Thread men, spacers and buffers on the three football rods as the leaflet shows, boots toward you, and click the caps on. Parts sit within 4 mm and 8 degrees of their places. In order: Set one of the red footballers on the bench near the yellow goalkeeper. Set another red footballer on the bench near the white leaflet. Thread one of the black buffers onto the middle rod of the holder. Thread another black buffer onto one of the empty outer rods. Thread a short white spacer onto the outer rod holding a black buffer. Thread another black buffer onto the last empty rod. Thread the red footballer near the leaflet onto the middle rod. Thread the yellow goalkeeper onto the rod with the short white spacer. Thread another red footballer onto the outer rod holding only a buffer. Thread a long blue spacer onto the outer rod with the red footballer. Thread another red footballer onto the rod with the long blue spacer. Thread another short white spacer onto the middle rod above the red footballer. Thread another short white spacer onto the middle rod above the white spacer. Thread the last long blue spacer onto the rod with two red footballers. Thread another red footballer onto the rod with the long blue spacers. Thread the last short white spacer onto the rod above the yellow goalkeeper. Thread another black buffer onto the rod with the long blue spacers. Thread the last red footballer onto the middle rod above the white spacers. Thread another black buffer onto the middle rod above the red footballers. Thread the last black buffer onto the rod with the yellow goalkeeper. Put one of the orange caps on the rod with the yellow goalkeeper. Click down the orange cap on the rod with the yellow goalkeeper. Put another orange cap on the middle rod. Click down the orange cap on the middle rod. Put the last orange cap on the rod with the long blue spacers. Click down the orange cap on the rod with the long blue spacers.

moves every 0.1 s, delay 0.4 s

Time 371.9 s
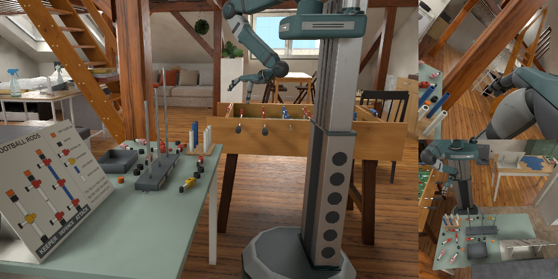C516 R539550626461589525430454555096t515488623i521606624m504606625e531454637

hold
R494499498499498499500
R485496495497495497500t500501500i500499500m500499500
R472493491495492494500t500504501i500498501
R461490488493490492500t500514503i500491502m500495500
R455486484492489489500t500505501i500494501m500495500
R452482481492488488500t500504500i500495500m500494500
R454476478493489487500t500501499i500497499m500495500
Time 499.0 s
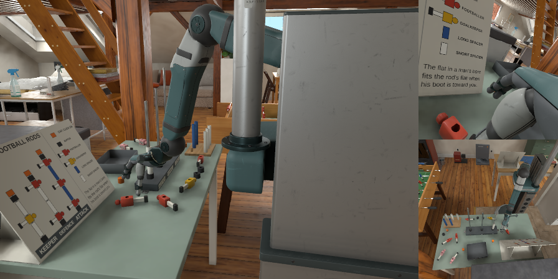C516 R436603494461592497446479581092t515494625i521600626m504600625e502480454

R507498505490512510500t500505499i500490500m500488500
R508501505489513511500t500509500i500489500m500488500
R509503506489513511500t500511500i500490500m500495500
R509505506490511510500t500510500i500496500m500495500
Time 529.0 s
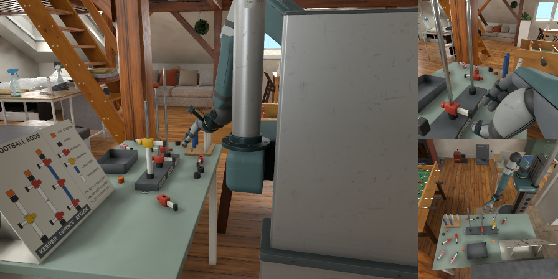C516 R482581537440578517512488599031t515524625i521570626m504570625e530464469

R515520546503497488500t500497500i500502500m500502500
R514519543503497489500t500486500i500514500m500514500
R513517538502497490500t500496500i500504500m500504500
R510513530502497492500t500485500i500515500m500515500
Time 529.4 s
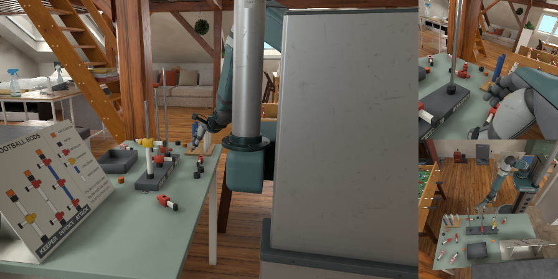C516 R489589556455587518504482598052t515513625i521580626m504580626e534474477

R508510522501498495500
R505505512501499497500i500509499
hold
hold
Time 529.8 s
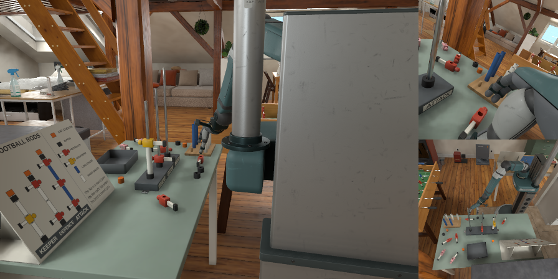C516 R495597572468593519496479598081t515499625i521595626m504594626e536485483

hold
R491503507
R481507515500499501500
R475513520500498500500
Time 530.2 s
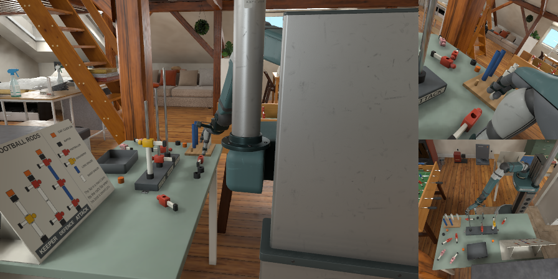C516 R496598574469593519495479598092t515494625i521600625m504600626e537488485

R474518522500498500500
R480525517500498500500
R489529510
R503523503501501501500
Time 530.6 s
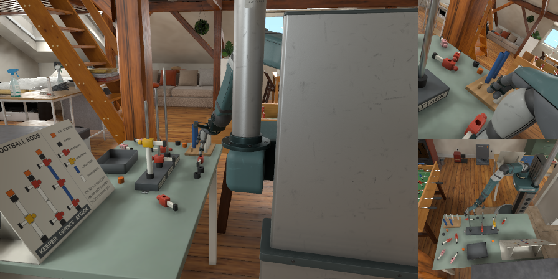C516 R490601580468593518494479598092t515494625i521600625m504600626e534496486

R514513500501502501500
R523505500501503500500
R528502502500504500500
R529501507500505500500
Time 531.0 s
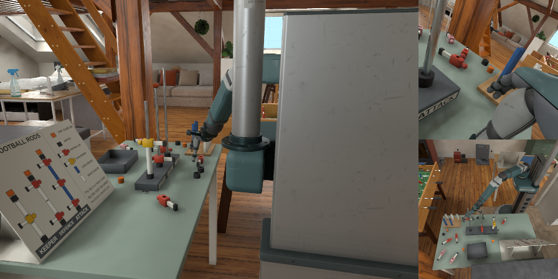C516 R485611585468593517492479598092t515494625i521600625m504600626e533511486

R527500512500504500500
R522500516500504500500
R516498516500503500500
R508490508
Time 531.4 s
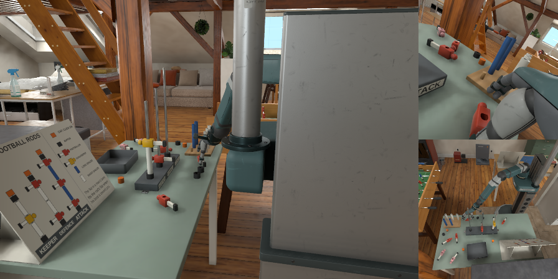C516 R495613586469593520498479598092t515494625i521600625m504600626e537510488

R501482498
R499478495500501501500
R500480497499502502500t500499500i500499501m500501500
R501485499498504504500t500503501i500496501m500499500
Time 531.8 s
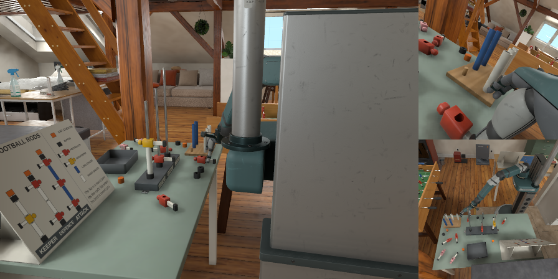C516 R502612591470593521502479598092t515494625i521600625m504600626e540511489

R502489500498505506500t500503500i500495500m500496500
R504492499498507507500t500505500i500496500m500501499
R505493499497508508500t500502501i499500500m500499500
R507495500497509510500t500500499i500497499m500496499
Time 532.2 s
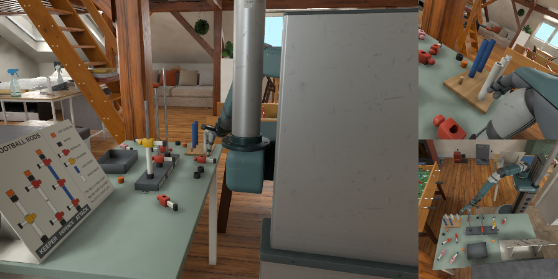C516 R502603590467592521505480598092t515493625i521600626m504600626e540502489

R508497500497511512500t500509499i500490499m500488500
R510499500496512513500t500509499m500488500
R511501500496511512500t500510499i500488500m500488500
R510503500497510511500t500511500i500494500m500488500
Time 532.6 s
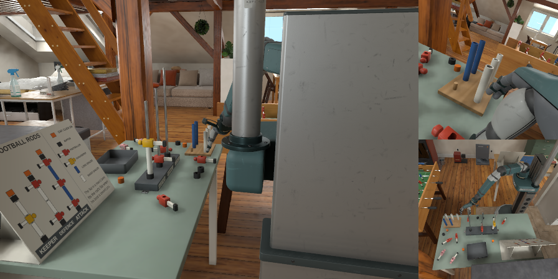C516 R504600589458588522518485597084t515498625i521596626m504598625e542499489

R509504499497510510500t500510500i500494500m500495500
R507504499497508508500t500504500i500495500m500495500
R505503500498506506500t500503500m500497500
R503502500t501500500i500499500m500499500
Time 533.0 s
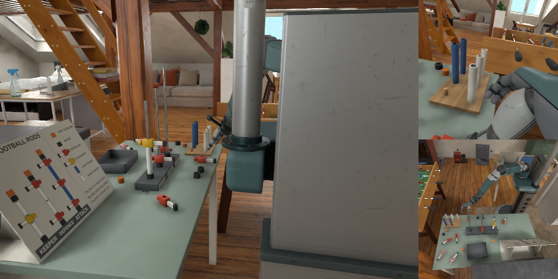C516 R507600589447581526536494593058t515509624i521582625m504583625e543498489

R502500501500501501500t500506500i500497500m500498500
Rt500501500i500499500m500499500
Rt500506500i500495500m500497500
R498500499t500499500i500501500m500499500
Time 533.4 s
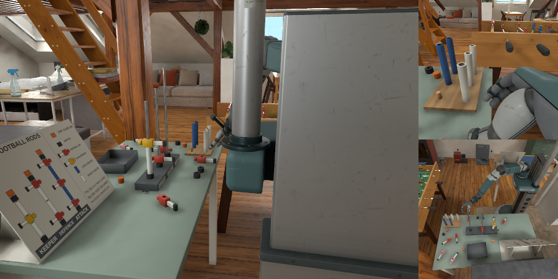C516 R509602589442577528544500590048t515515624i521578625m504578625e544499489

R490501495500498500500i500501500
R480502491500497500500m500501500
R472507488500495500500
R469513487500495500500
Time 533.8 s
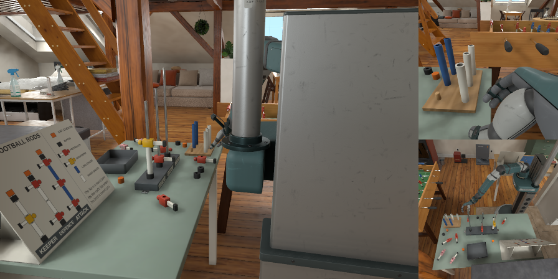C516 R509601589442576528544500590041t515519624i521575625m504576625e544499489

R477521490500496500500
R487527494t500505500i500495500m500495500
R495526497500499500500
R498520499t500505500m500495500
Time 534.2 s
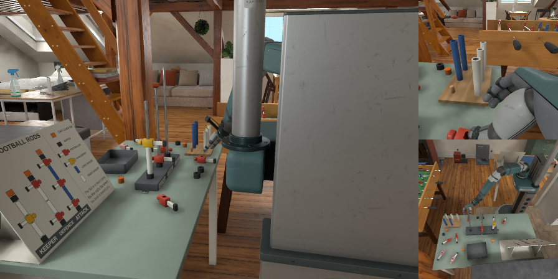C516 R499604585441577525539500592045t515517624i521577625m504577625e540501488

R499511500t500504500i500496500m500495500
Rt500504500i500496500m500495500
Rt500504500i500496500m500495500
Rt500504500i500496500m500495500
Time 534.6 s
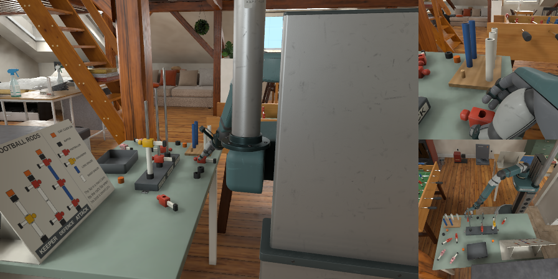C516 R495614584440577523537500593036t515521624i521572625m504572625e538510488

Rt500504500i500496500m500495500
Rt500504500i500496500m500495500
Rt500505500i500496500m500495500
Rt500502500i500496500m500498500
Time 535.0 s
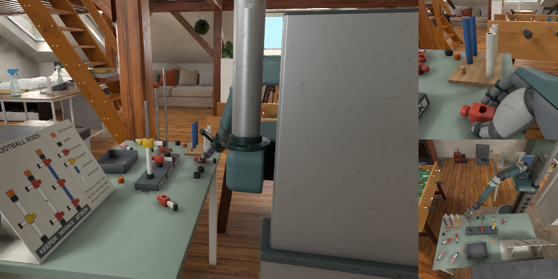C516 R495615584440577523537500593027t515525624i521568625m504566625e538511488

Rt499500500i500495500m500500499
Ri500495500m500501499
Rt500506499i500499500m500498500
Rt501512497i500497498m500496499
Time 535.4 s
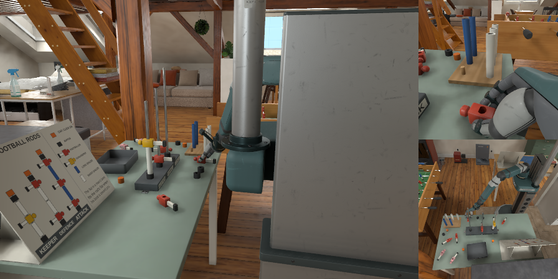C516 R495615584440577523537500593020t516528625i521563625m504562626e538511488

Rt502517495i500494497m500494498
Rt501515496
R501498500i499492497
R500488500
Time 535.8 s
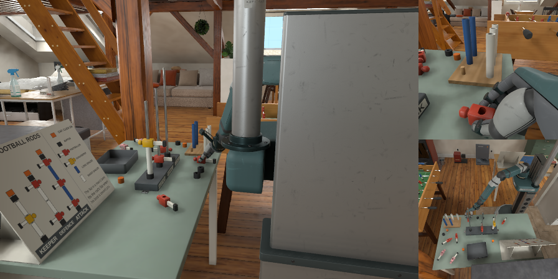C516 R495615584440577523537500593019t515528625i521562626m504562626e538511488

R499475500
R497461501i500492498
R494452502500499500500
R491446504
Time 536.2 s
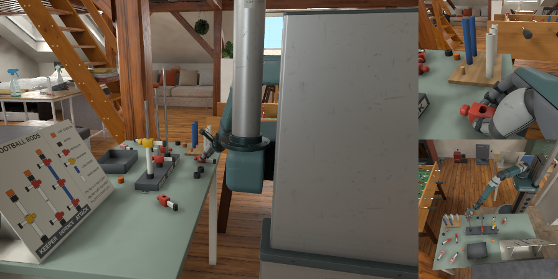C516 R495614584440577523537500593017t516530624i521562625m504562625e538509488

R490443504500499500500
R489443505500499500500
R488443505500498500500
R487444505
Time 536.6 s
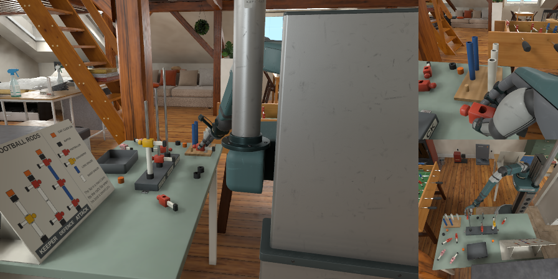C516 R493595585440576523536500593017t516530624i521562625m504562625e538494486

R487444505500498500500
R487444505
R486443505500498500500
R485444505
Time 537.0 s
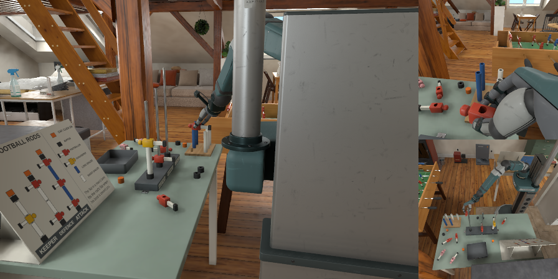C516 R489571587439576522534500594017t516530624i521562625m504562625e538480482

R485444504500498500500
R485444504500498500500
R485444504500498500500
R483445502500498500500
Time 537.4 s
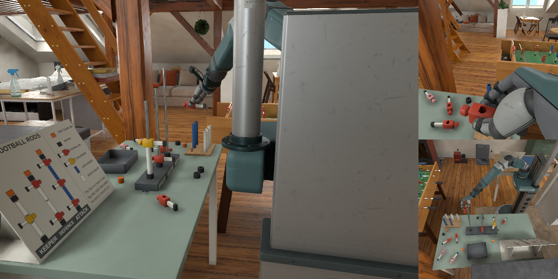C516 R483548589439576521532500595017t516530624i521562625m504562625e538470477

R481446500500497500500
R477447497500497500500
R474450494500496500500
R470459489500496500500
